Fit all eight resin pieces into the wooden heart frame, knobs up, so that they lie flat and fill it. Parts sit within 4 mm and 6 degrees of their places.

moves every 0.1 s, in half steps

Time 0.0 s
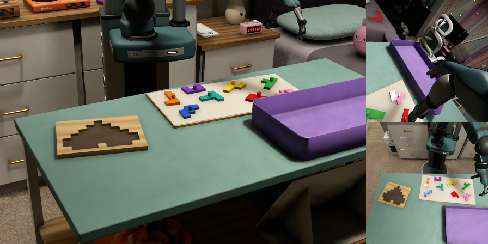C527 R577623644500600500572500431096t515488623i523606624m506606625e490561722

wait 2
Ri501500500
Ri502500500m501500500
Rm502500500
Rm502500500
hold
Ri501500500
hold
Rt500501500i501499500m500499500
R489504496496502495500t500511501i500485501m500488500
R473512491489504490500t500512501i500485501
R445528482479510479500t500515501i500487500m500488500
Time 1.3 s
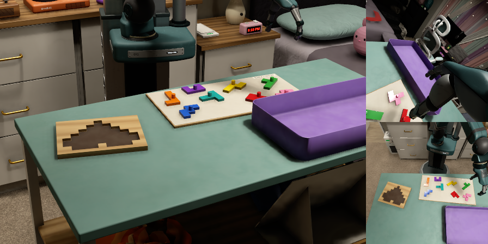C527 R575625643504600496571495430084t515497624i524593626m506597625e488560724

R415546470468516471500t500513500i500489500m500488500
R390558460469520473500t500513500i500488500m500488500
R379564452478524482500t500512500i500488500m500488500
R378568446488524493500t500512500i500488500m500488500
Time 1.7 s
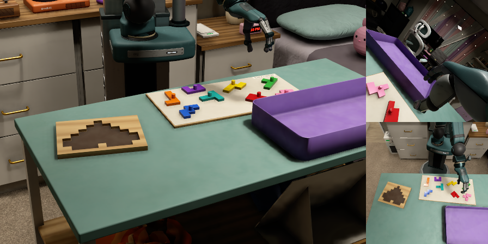C527 R555636634520595475557468424055t515512624i524580625m506583625e477555729

R375568443495526498500t500510500i500488500m500488500
R374566441502526504500t500509500i500488500m500488500
R375566438510526506500t500509500i500495500m500488500
R379566438523526511500t500509500i500495500m500495500
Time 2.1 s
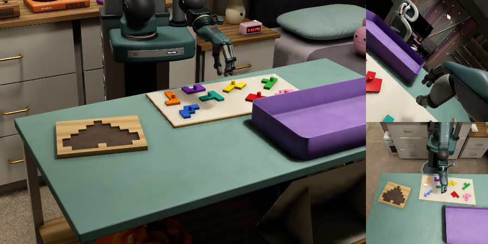C527 R529650622514595472542469415030t515523625i524566625m506569626e475557723

R386560439537524518500t500504500i500498500m500495500
R409546449541520516500i500499500m500499500
R437530462532514511500i500499500m500497500
R463514478520506508500t500501500m500499500
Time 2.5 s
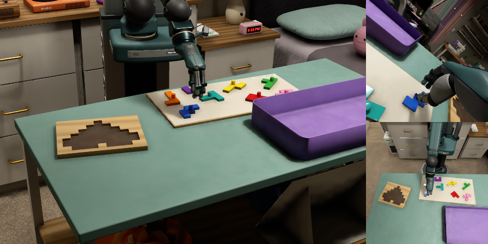C527 R512660613503600494531494405023t515527625i524565626m506565626e475561711

R482504491509502505500
Rt500502500
R497500499
hold
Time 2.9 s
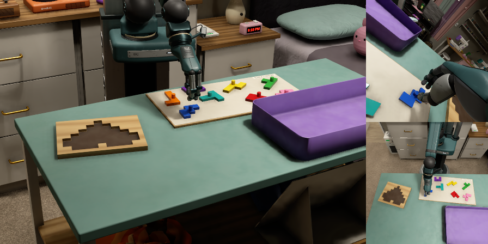C527 R509661612500600500530500404020t515529625i524564626m506564626e474562710

hold
R501518502
R501534502
R501538502
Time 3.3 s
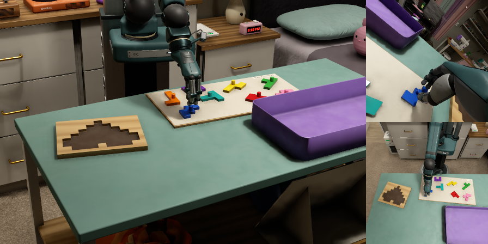C527 R509665612500600500530500404020t515529625i524564626m506564626e475563708

R501530502t500501500i500499500m500499500
R501524502t500505499i500497499m500497499
R500516500t500505500i500495500m500495500
Rt500505500i500495500m500495500
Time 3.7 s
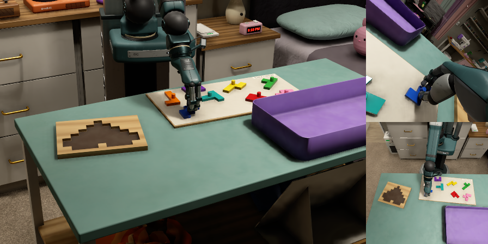C527 R509671612500600500530500405012t515533624i524561625m506561625e476565706

Rt500503500i500496500m500496500
Rt500504500i500495500m500495500
Rt500504500i500495500m500495500
Rt500502500i500495500m500495500
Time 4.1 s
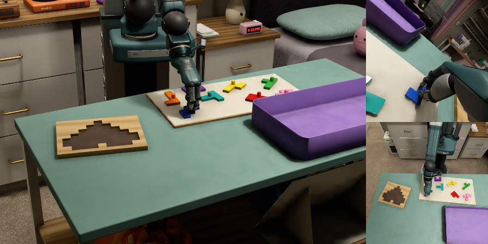C527 R509670612500600500530500405005t516536625i524556626m506556626e476565706

Ri499499499m500499499
Rt500506498i499498499m500498498
R500498500t501510497i499498499m500497498
R500486500
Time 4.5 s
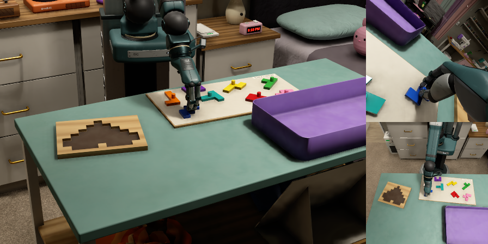C527 R509670612500600500530500405004t516537624i524556626m506556625e476565706

R500468500499502498500i499496498m500496498
R494448501502508495500m500495498
R483436502506518490500
R469440504515538481500t500508498i499496499
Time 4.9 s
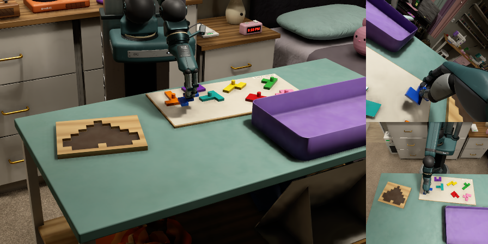C527 R507659612505600503520502402004t516537624i524556625m506556625e474562711

R454454507520556473500
R442476508524570466500
R434494510526580465500
R432502511526584465500
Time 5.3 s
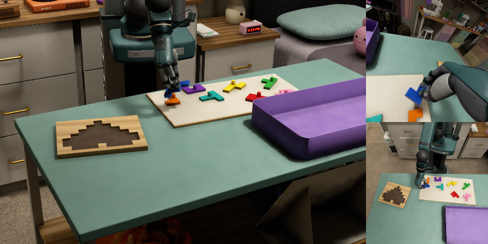C527 R496654615534593510470521407004t516537625i524556625m506556626e469559714

R433502512524584466500
R432502515523586469500
R433504517524586471500
R434504516522586472500
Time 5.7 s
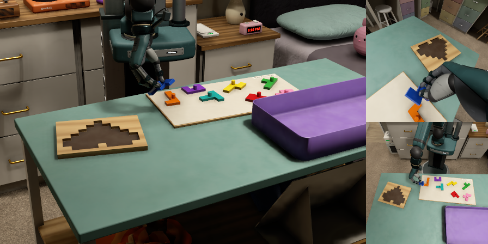C527 R485654617555583499433544440004t516537625i524556625m506556626e466558716

R435502518521586474500
R437502517520586477500
R438502519519588480500
R440502518518588482500
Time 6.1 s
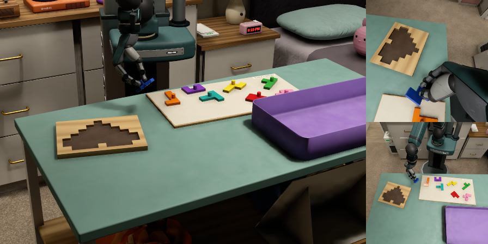C527 R470655620559574468423563505004t516537625i524556625m506556626e463558718

R442500519519588484500
R446500517518586487500
R447502514519586489500
R449508514518584491500
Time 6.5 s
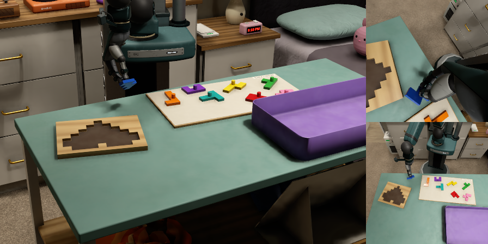C527 R460655622541575448445566551004t516537625i524556625m506556626e461558717

R454518511515578495500
R467534509512560497500
R477548507508540498500
R488542503506522499500
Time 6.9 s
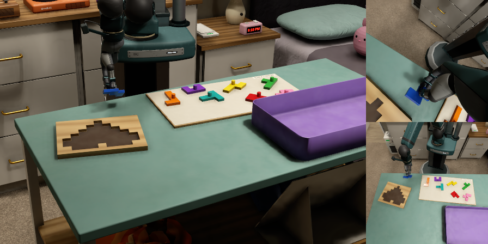C527 R451663624517580442478561576004t516537625i524556625m506556626e459560712

R496528500
R500514500
hold
hold
hold
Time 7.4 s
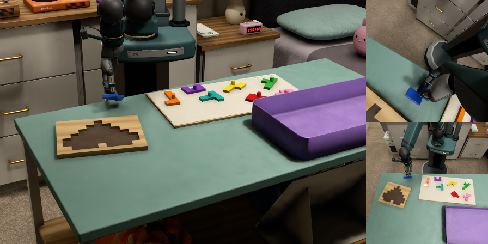C527 R450666624516580442479560577004t516537625i524556625m506556626e459561709

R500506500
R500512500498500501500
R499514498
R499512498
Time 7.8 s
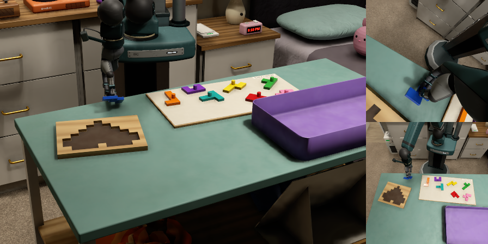C527 R450668624516580441479561577004t516537625i524556625m506556626e459562709

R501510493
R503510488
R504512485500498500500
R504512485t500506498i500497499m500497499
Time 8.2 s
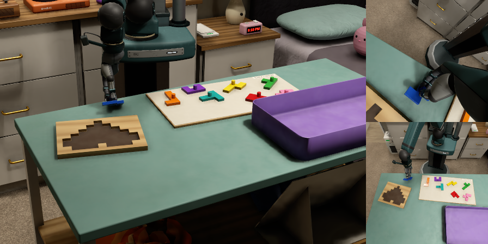C527 R451670622516580442479561577004t515537625i524556626m506554625e459563706

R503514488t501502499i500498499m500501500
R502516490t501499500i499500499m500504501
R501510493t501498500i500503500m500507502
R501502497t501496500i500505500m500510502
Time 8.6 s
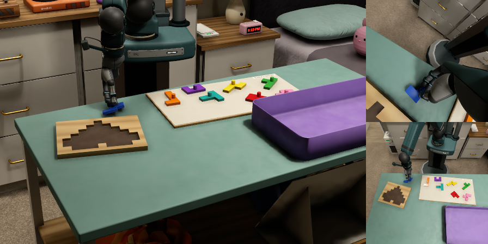C527 R451672620516580442478561576007t515534625i524557625m506554624e459565703

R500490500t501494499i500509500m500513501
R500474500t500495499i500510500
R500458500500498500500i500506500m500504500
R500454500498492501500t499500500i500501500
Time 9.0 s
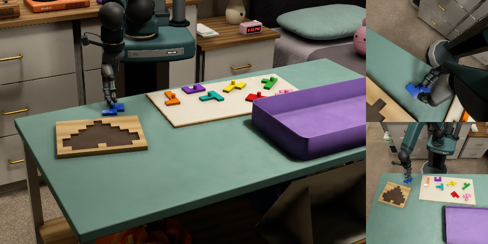C527 R451667620517580442478560576022t515529624i524566625m506566625e459564706

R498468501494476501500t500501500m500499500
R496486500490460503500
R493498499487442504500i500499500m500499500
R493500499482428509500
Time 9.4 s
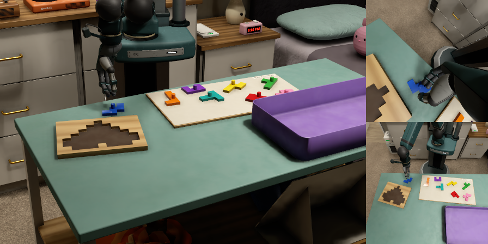C527 R451663620528577443461564567021t515529624i524565625m506565625e458561710

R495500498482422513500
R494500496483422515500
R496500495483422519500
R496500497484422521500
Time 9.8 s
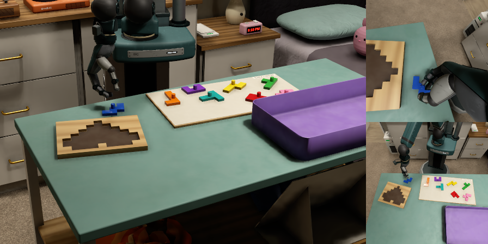C527 R451663619551574456428565526020t515530624i524564625m506564625e457560713

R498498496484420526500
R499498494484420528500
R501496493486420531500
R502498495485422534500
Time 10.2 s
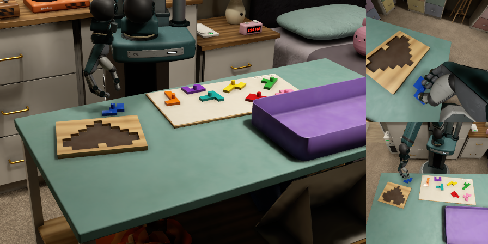C527 R451663619555581479418549471020t515530624i524564625m506564625e457559715

R503498496486422536500
R505496497488422539500
R508498498487422542500
R511498499486424545500
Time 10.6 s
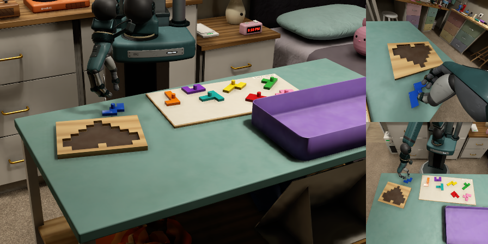C527 R451663619537593498439523424020t515530624i524564625m506564625e457558717

R511502499488428544500
R509508500490436543500
R506510499493454532500
R505510502496472520500
